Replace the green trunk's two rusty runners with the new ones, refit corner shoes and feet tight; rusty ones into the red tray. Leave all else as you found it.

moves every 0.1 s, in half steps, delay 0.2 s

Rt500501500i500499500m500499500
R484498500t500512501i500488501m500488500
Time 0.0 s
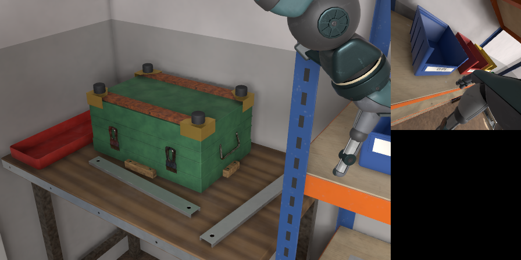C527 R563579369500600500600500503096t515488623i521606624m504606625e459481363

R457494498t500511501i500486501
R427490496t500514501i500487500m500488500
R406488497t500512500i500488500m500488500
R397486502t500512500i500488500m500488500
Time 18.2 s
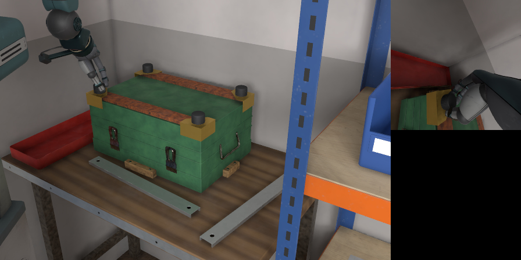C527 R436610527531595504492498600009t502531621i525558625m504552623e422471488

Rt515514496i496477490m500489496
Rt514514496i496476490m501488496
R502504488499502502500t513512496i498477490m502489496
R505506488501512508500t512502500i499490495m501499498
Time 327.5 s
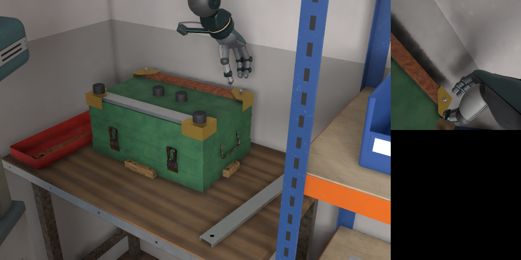C527 R531602517517597484558504582044t515517624i521576626m504576625e463482465

R501522498
hold
R500502500500500500500
R500500500
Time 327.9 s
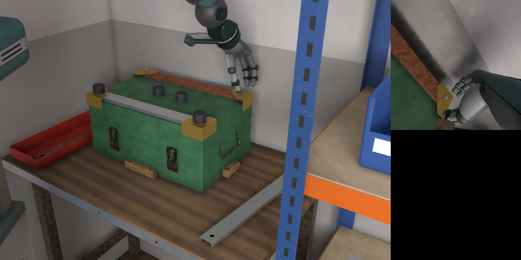C527 R532607517518597484557503582044t515517624i521576626m504576625e464486466

hold
hold
Rt500497501i499504501m501496498
Rt500488501i497514501m501480487
Rt501478500i496523499m501472471
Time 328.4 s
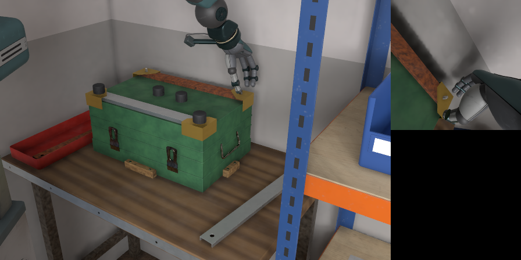C527 R532607517518597484557503582045t515516625i521577626m504576625e464486466

Rt500476498i495523497m502474458
Rt501482497i497515497m501487465
Ri498507498m501496480
Rt500496499m501500492
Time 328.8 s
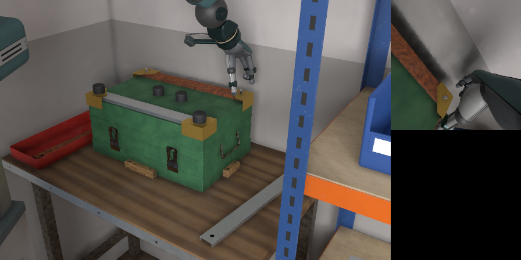C527 R532607517518597484557503582067t515492624i516603624m506544582e464486466

Rm500500497
hold
hold
hold
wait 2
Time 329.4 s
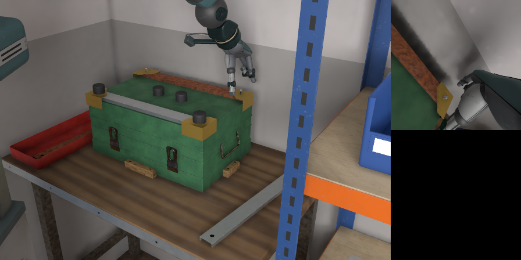C527 R532607517518597484557503582072t515488623i515605623m506544574e464486466

R500506500t500513502i500489502
R499514502t500515502
R499518502t500508501i500490501
R500516500t500503499i500494500
R500514500t500499500i500499500
R500514500t500505501i500495501m500500498
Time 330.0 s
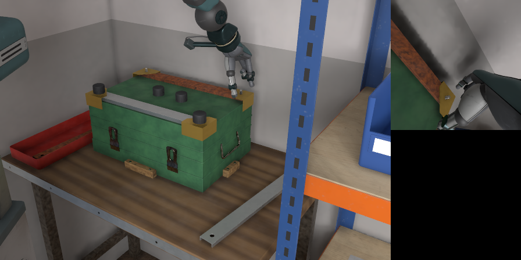C527 R532610517518597483557503582054t515500625i515593625m506544574e465489467

R500516500500498500500t500501500i500499500m501500500
R500516500t500505500i500495500m500500499
Rt500507500i500493500m500500497
Rt500507500i500493500
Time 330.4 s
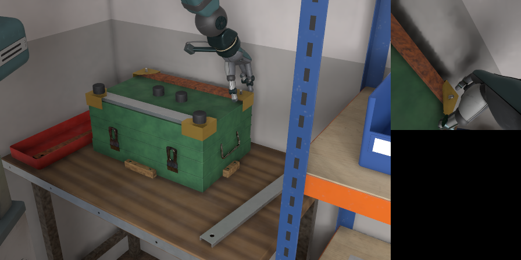C527 R532613517518597483557504582049t515502625i515590626m506544574e466491467

R500500500500500500500t500498500i500504500m500500502
Rm500500503
hold
hold
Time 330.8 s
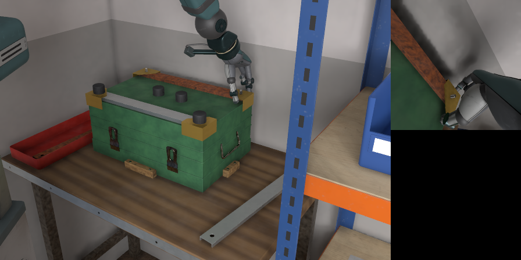C527 R532614517518597483557504582044t515506625i515587626m506544573e466492467

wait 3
Rt500509500i500490500
hold
Rt500501500i500501500
Rt500502500i500498500m500500499
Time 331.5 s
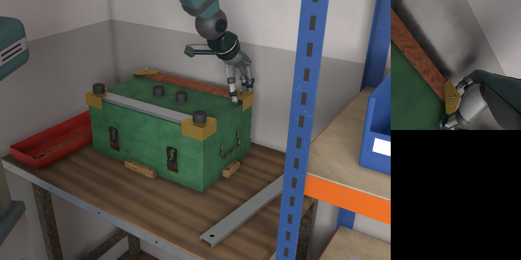C527 R532614517518597483557504582042t515507625i515585626m506544574e466492467

Rt500504500i500495500m500500497
hold
Rm500500497
Rt500505499i500495499m500500497
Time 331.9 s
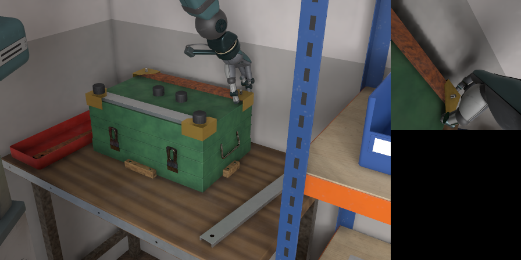C527 R532614517518597483557504582038t515510625i515583626m506544571e466492467

Rm500500497
Ri500494500m500500497
R500500500m500500497
hold
hold
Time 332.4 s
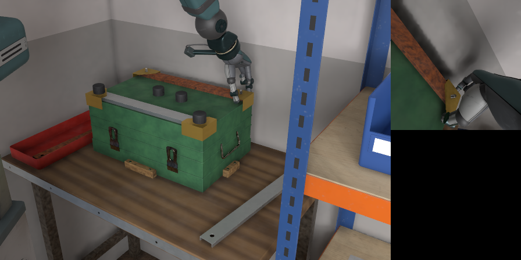C527 R532614517518597483557504582037t515511624i515583626m506544567e466492467

R498492499
R498482499
R500476500
R500472500
R498464499
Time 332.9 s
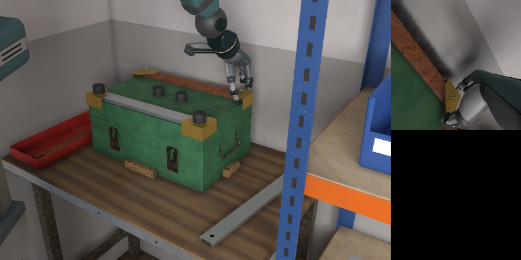C527 R532612517518597483557504582037t515511624i515582626m506544566e465489467

R498454499
R491454492
R476460485
R450476469
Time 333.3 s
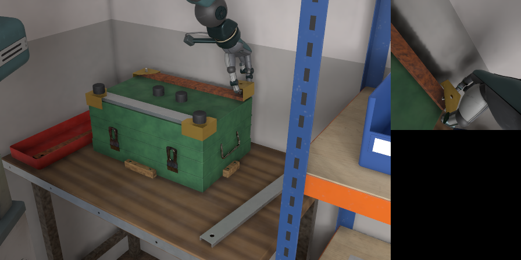C527 R532604517518597483557503582037t515511624i515582626m506544566e463482465

R430492456500498500500
R420500449
R423502451
R444512464
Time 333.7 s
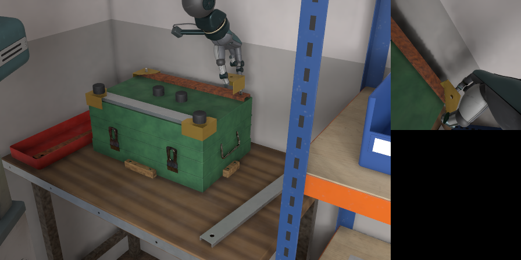C527 R521600510519597484556503583037t515511624i515582626m506544566e459472463

R466522479
R485530490
R495532496
R498528499
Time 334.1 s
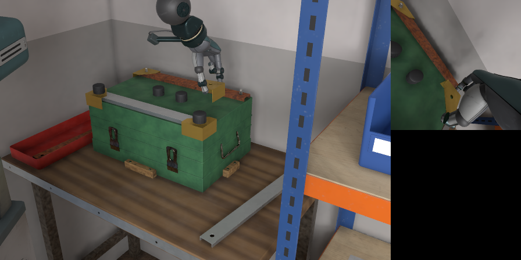C527 R510603503519597484556503583037t515510624i515582626m506544566e458471462

R500522500
hold
R500504500
hold
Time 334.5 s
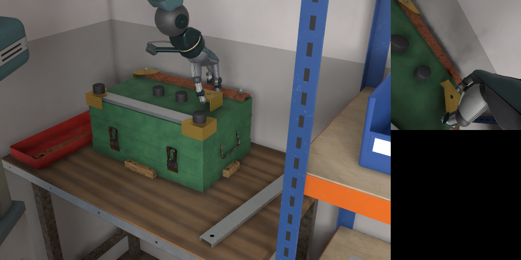C527 R510608503518597484556503583037t515510624i515582626m506544566e459475464

hold
Rt500504500i501496500
Rt500501500i500499500
Rt500499500i500501500
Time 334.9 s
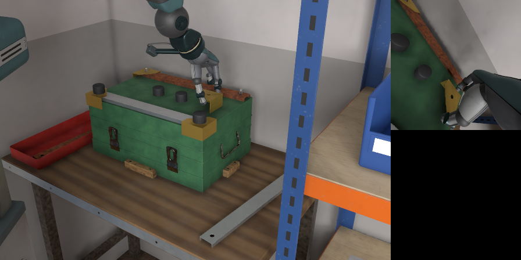C527 R510608503518597484556503583037t515510624i515582626m506544566e459475464

Rt500497500i500503500
Rt500495500i500505500
Rt500492500i500508500m500500504
Rt500495500i500506500m500500506
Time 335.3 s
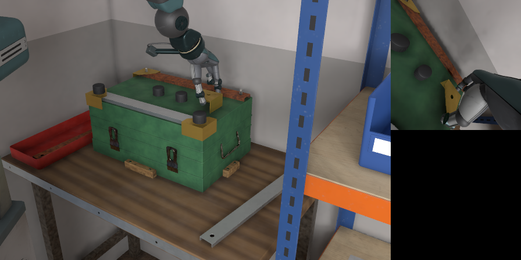C527 R510608503518597484556503583041t515508624i515584626m506544566e459475464

Rm500500506
Rm500500504
hold
Rm500500502
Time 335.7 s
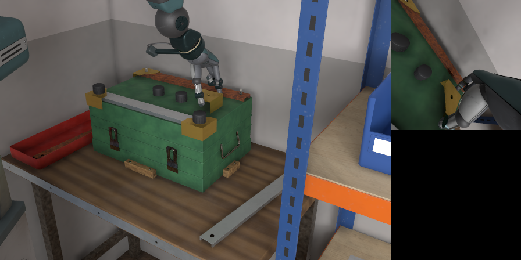C527 R510608503518597484556503583050t515502624i515591626m506544572e459475464

Rm500500501
hold
R500496500
R500480500
R497462503
R486458520502500501500
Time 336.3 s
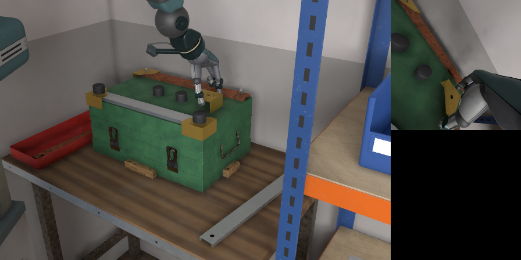C527 R510608503518597484556503583050t515502624i515591626m506544574e459474463

R471466538505498504500
R453480562506500508500
R440492578509500511500
R434498585511500512500
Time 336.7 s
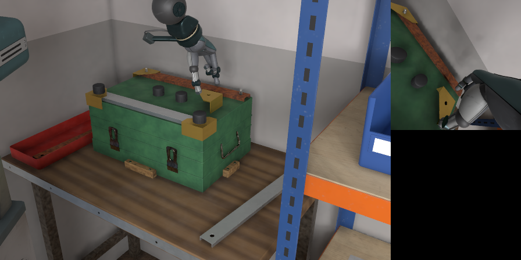C527 R506600508517598486555502583050t515502624i515591626m506544574e454468465

R432500587511500512500
R431500588511500512500
R430500590508500512500
R431500588508500512500
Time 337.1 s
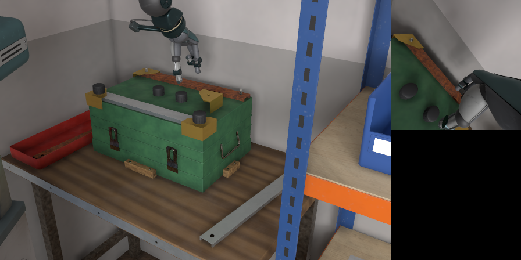C527 R492600525508599493555501583050t515502624i515591626m506544574e447469473

R431500588508500512500
R431500588508502512500
R431500588507502514500
R431500588507502514500
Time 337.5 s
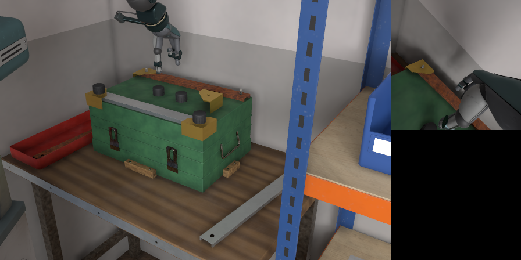C527 R478600544499600499555501584050t515502624i515591626m506544574e439472480

R434502585507504514500
R446514570507504511500
R460524550504502508500
R478534526
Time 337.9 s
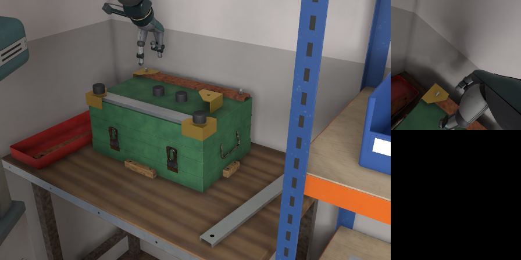C527 R465600561490599503557503582050t515502624i515591626m506544574e433478487

R492534509502500501500
R499522502
hold
hold
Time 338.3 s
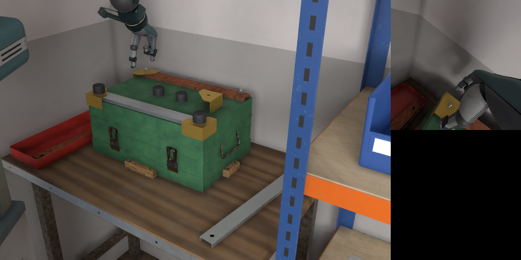C527 R461607566487599504557504582050t515502624i515591626m506544574e433484490

hold
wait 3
R500514500
R500528500
R500534500
